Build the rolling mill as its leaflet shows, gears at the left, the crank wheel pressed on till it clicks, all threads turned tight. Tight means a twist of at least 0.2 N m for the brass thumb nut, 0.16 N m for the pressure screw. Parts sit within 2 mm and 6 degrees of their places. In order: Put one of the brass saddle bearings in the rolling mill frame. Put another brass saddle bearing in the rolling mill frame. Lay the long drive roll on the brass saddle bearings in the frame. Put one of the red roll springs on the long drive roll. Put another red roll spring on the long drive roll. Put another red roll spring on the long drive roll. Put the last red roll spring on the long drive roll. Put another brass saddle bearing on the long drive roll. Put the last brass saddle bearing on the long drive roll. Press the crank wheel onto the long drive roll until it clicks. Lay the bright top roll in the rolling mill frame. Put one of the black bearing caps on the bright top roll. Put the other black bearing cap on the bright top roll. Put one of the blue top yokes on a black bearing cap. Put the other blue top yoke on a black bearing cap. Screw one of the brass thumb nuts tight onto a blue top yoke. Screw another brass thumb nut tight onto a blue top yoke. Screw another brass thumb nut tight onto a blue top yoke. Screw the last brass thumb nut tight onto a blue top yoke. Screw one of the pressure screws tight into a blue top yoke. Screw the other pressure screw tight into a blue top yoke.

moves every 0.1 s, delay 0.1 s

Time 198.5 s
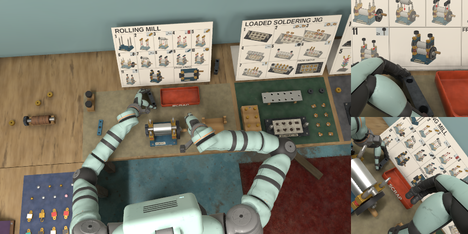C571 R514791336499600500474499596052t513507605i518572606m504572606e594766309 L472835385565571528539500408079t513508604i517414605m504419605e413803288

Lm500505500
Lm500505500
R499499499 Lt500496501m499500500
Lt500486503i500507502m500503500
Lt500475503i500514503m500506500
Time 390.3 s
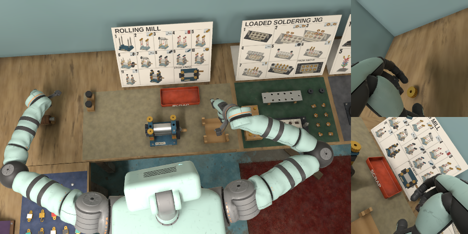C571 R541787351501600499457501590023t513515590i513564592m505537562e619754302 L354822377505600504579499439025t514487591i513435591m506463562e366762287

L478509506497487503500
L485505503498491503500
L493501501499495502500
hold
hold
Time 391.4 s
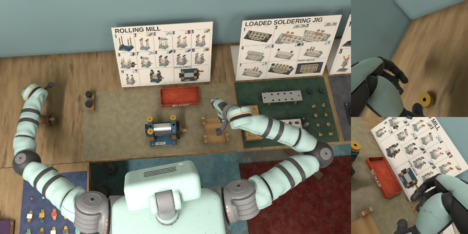C571 R541787351501600499457501590023t513515590i513564592m505537562e619754302 L342826380500600500590500457025t514487591i513435591m506463562e372767297

hold
hold
L498508497e503502503
L496518496e504506504
L497520497
L499519497
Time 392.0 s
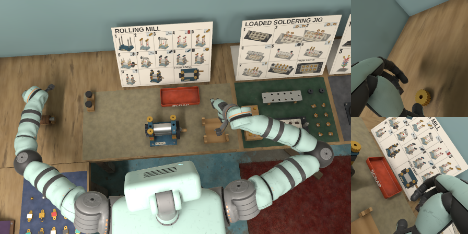C571 R541787351501600499457501590023t513515590i513564592m505537562e619754302 L341832380500600500590500457025t514487591i513435591m506463562e373768297

L499515498
L500512499
L501506499500500500500
hold
hold
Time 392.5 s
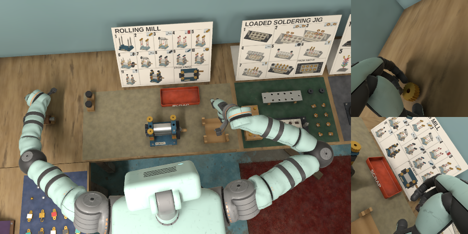C571 R541787351501600499457501590023t513515590i513564592m505537562e619754302 L341839379500600500590500457025t514487591i513435591m506463562e375772298

Lt500498500i500503500
Lt500495500i500505500
hold
Li500505500
Li500505500
Lt500499500i500505500
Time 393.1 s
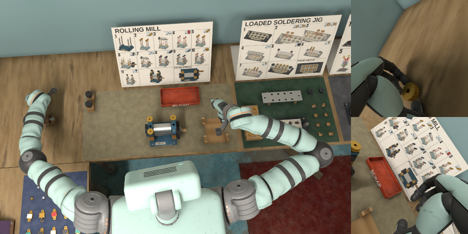C571 R541787351501600499457501590023t513515590i513564592m505537562e619754302 L341839379500600500590500457018t514482591i514440592m506463562e375772298

Lt501497500i501505500
Lt501497500i501505500
Lt501496500i501505500
Lt500500499i500501499
Lt500496498i501504497m500500499
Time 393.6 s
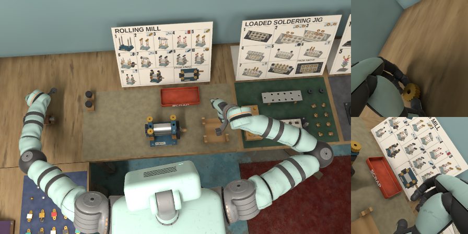C571 R541787351501600499457501590023t513515590i513564592m505537562e619754302 L341839379500600500590500457012t514480591i515446592m506463562e375772298

Lt500493497i501507496m500500497
Lt500491497i501508496
Lt500491497i501510496m500500497
Lm500500497
Lt501492497
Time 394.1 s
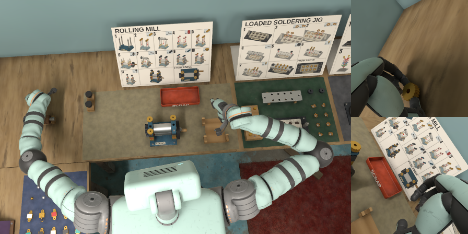C571 R541787351501600499457501590023t513515590i513564592m505537562e619754302 L341839379500600500590500457010t514478590i515446591m506463559e375773298

Lm500500497
L501496498
L503485498500501500500
L507474497500503500500m500500498
L518468494500506500500
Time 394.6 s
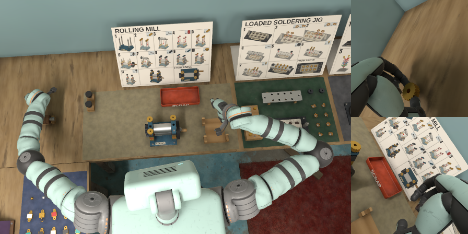C571 R541787351501600499457501590023t513515590i513564592m505537562e619754302 L342835379500600500590500456010t515477590i515446591m506463555e374771297

L530467491500510500500
L537467489500513500500m500499498
L540468488500514499500
L544476487499515499500
L548484486499516499500
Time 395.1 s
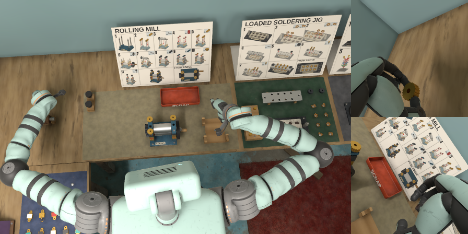C571 R541787351501600499457501590023t513515590i513564592m505537562e619754302 L360819374499600501578501438011t515477590i515446591m506462553e366761287

L551487486499517499500
L553488486499518499500e498491496
L553489485499519499500e499492498
L553489485500518499500
L552489485500518499500
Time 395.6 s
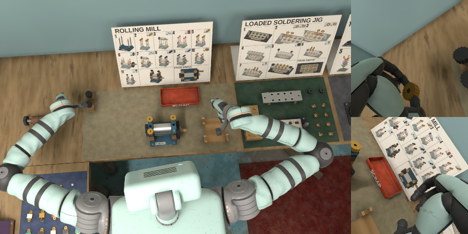C571 R541787351501600499457501590023t513515590i513564592m505537562e619754302 L388813367499600500553501415011t515477590i515446591m506462552e364755283

L552489485499518499500
L553489485499518499500
L553489486500519499500
L553489486500519500500
L553489485499518500500
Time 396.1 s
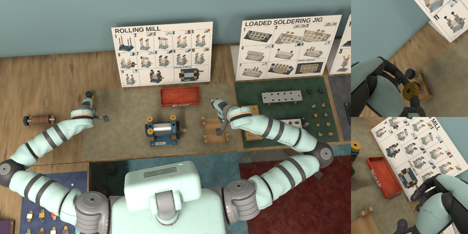C571 R541787351501600499457501590023t513515590i513564592m505537562e619754302 L417807360499600500522501402011t515477590i515446591m506462552e365756286

L552489485499518499500
L552489486500518499500
L552489485500518499500
L552489485499518499500
L552489485500518500500
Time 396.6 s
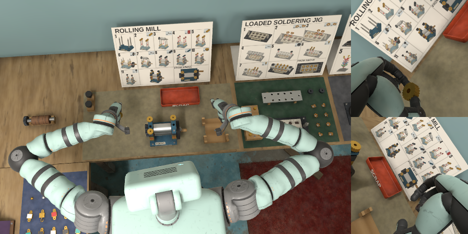C571 R541787351501600499457501590023t513515590i513564592m505537562e619754302 L445802353500600500488500401011t515477590i515446591m506462552e372759299

L551489485500518500500
L551491485499518499500
L552493485500518499500
L552496485500518499500
L551497485500518499500
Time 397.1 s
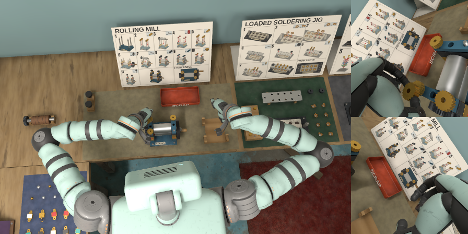C571 R541787351501600499457501590023t513515590i513564592m505537562e619754302 L474798345499600500455500411011t515477590i515446591m506462552e388762315

L550498486500518499500
L546500487500516499500
L533504490500511499500
L519508493500507499500t499493497
L508506496
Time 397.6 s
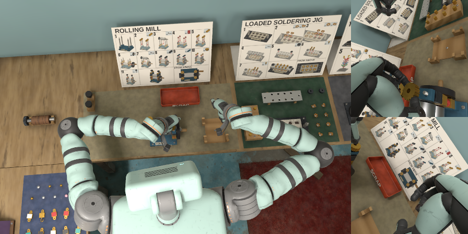C571 R541787351500600499457501590023t513515590i513564592m505537562e619754302 L498800339499600500432499426011t515477590i515446591m506462552e407765326

hold
hold
hold
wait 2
L498499499
L497499499
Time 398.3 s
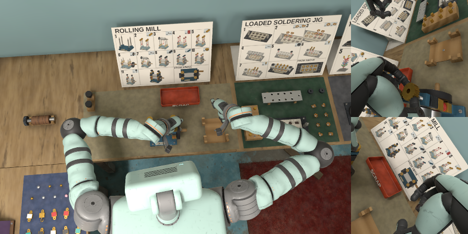C571 R541787351500600499457501590023t513515590i513564592m505537562e619754302 L499801339500600500431500428011t514477591i515446591m506462552e409767326

hold
L499498499
hold
hold
L499501499500501500500t501489495i503514493
L499504499t501488495
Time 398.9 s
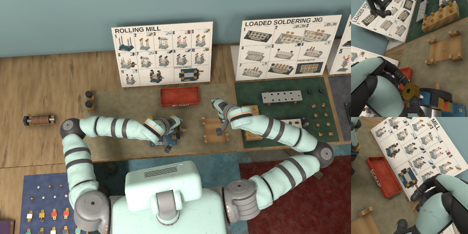C571 R541787351500600499457501590023t513515590i513564592m505537562e619754302 L499801339500600500431500428011t514477591i515446591m506462552e409767326

L499504499
L499503499
L499503499
L499502499
L499501499501500500500
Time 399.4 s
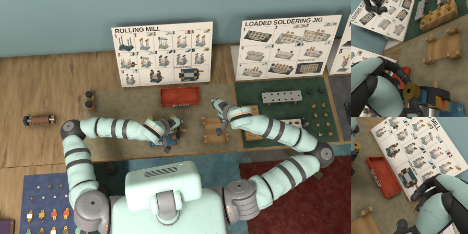C571 R541787351500600499457501590023t513515590i513564592m505537562e619754302 L499804339500600500430500428010t513477591i517447592m506462552e408769325

hold
L500498499
hold
L500499499500504500500t503485493i501516491
L500499499500523500500t504479489i502520487
L500499499500544500500t504479488i503521486
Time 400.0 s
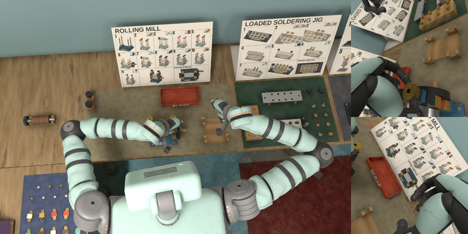C571 R541787351500600499457501590023t513515590i513564592m505537562e619754302 L499804339500600500429500430010t513477591i516447591m506462552e408770325

L500499499500553500500t504477487i505522486e494507496
L500499499500555499500
L500499498499555499500
L500498498499551499500t501483492i503518491
L500498498500532499500t500494498i501507498
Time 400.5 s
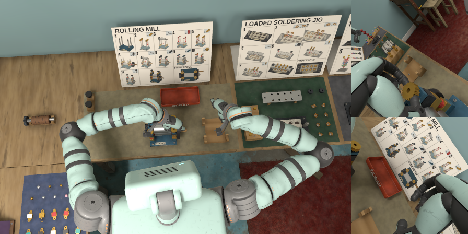C571 R541787351500600499457501590023t513515590i513564592m505537562e619754302 L499805339499600500401499517009t516476590i515447591m506462552e408772325

Lt500501500i499500500
Lt499501499i499499499
L499499499500500500500t499502499i500499499
Lt499502499i500499499
Lt500503500i500498499
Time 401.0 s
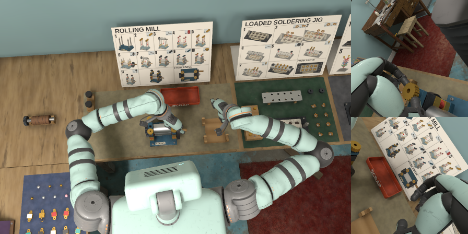C571 R541787351500600499457501590023t513515590i513564592m505537562e619754302 L499804339501600500410500544013t515478591i514444592m506462552e412772326

Lt500503500
L498499498t500502500
L495498497t500499500i500499500m500501504
L490497495m500502506
L484497493m500502506
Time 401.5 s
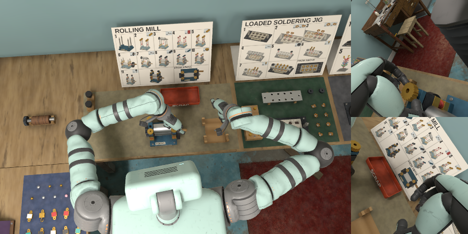C571 R541787351500600499457501590023t513515590i513564592m505537562e619754302 L499804338500600500410500544017t515482590i514442591m506462553e411772326

L483498490i500501500m500500504
L501499486e501505499
L522499486m500499502
L521499499t499500500m500500502
L511499515m500500502
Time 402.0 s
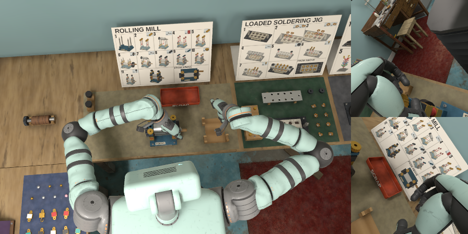C571 R541787351501600499457501590023t513515590i513564592m505537562e619754302 L498804333501600500410500544015t515480590i514441591m506463560e410773325

L511499518
L513499518t495498500
L499499519t490495498
L484499515t490493497
L483499499t496497498m500500501
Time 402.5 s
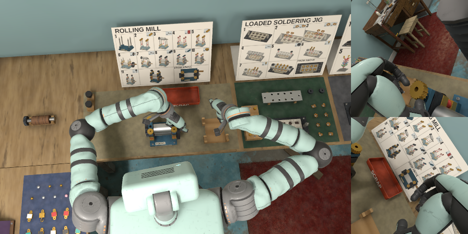C571 R540787351501600499457501590023t513515590i513564592m505537562e619755303 L501804342501600500410501544017t516482592i514441591m506463561e416772327

L488498482t500499500
L485498478t502501500
L483499480t502501501
L501499483i501506498
L522499486i500503499
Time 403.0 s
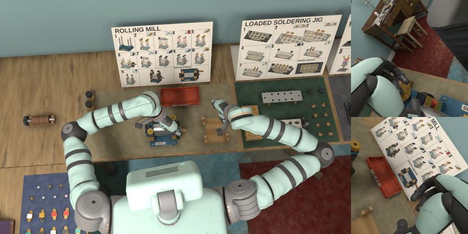C571 R541787350500600499457501590023t513515590i513564592m505537562e619754302 L494804336501600501410500544016t514479590i514439592m506463562e407772324

L521499499i500501500
L511499514i500500501
L511499518
L513499518
L499499519t490495498
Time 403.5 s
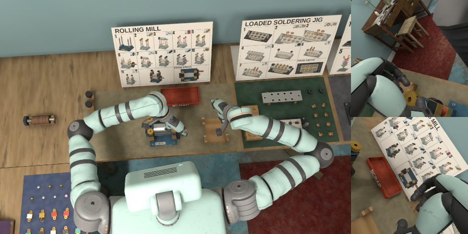C571 R541787350501600499457501590023t513515590i513564592m505537562e619754302 L501804337500600500410500544019t523484592i514442592m506463562e414772327

L484499516t490493496
L483499499t496497498
L488498482t500500499
L485498478t501501501
L483499480i501504498
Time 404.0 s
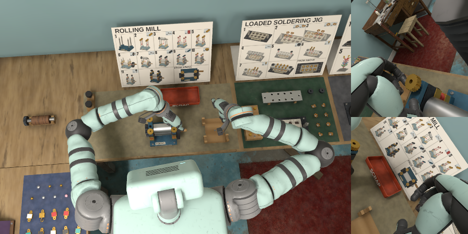C571 R542787351500600499457501590023t513515590i513564592m505537562e620754302 L498804341501600500410500544016t512479590i513438593m506463562e411772326

L501499482t501501501
L522500485
L521499500
L511498515
L511499518500500500500
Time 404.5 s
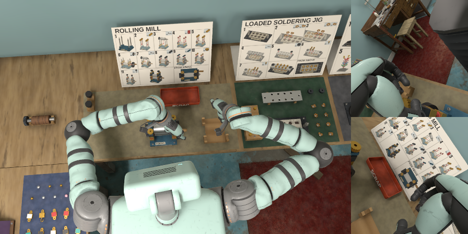C571 R541787351501600499457501590023t513515590i513564592m505537562e619754302 L500804334500600500410500544016t514481591i514442591m506463562e412772326

L513499517t495497499
L499499517t494493498
L481499514t495492497
L480498498t498497499
L488498482t499500500
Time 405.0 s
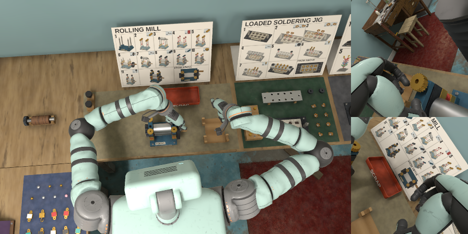C571 R541787351500600499457501590023t513515590i513564592m505537562e619754302 L499805344500600500410500544015t514480590i514442591m506463562e414771327

L486499479t501501500
L483499481t501501500e484506492
L501499482i501506499
L522499485
L521499500
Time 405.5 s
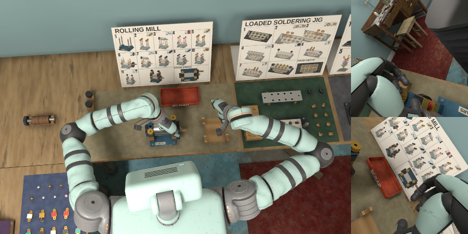C571 R541787350501600499457501590023t513515590i513564592m505537562e619754302 L495804334500600500410500544015t514480590i514441591m506463562e408773324

L511499515i500499500
L511499518
L513499518t495499500
L498500520t489496499
L484500517t488494498
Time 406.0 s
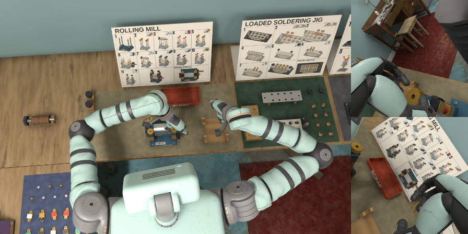C571 R540786350501600499456501590023t513515590i513564592m505537562e619755303 L502804339500600500410500543020t524485592i514441591m506463562e416772327

L484499500
L489498482t499499500
L485498477t501500500
L480499481i500504499
L485499490i501506499
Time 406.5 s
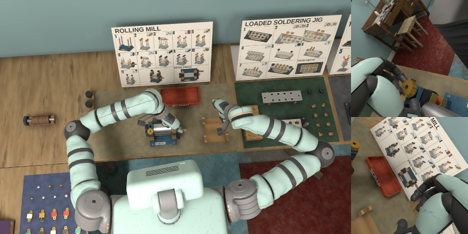C571 R542787351500600499457501590023t513515590i513564592m505537562e619754302 L496805338500600500410500544017t513479590i513436592m506463562e409772325

hold
L500499500i500501500
hold
Li500499500
hold
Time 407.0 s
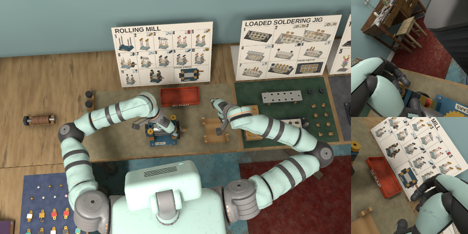C571 R541787351500600499457501590023t513515590i513564592m505537562e619754302 L492805336500600500410500544014t514480590i514442591m506463562e406773323

hold
hold
L499499499
hold
L499498498
hold
